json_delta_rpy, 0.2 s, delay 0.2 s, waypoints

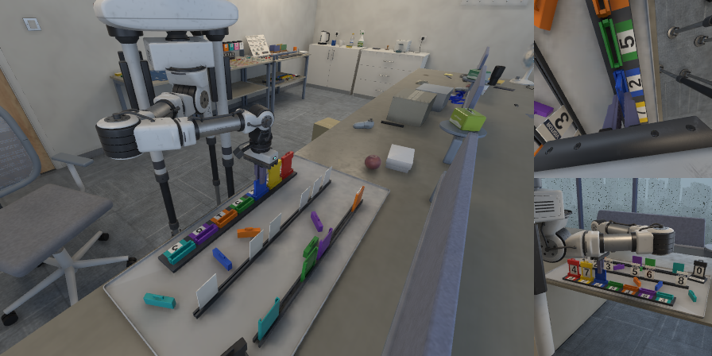R 521 140 83, 0 1 -100, -91 -42 0, 7. Base. Camera 1147 -172 567, -73 39 -56, 46 89 2

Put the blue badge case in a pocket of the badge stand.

{"arm": {"position": {"x": 0.1, "y": 0.1, "z": 0.0}, "grip": 0.23}, "base": {"forward": -0.6, "left": 0.3, "turn_left": 0.0}}
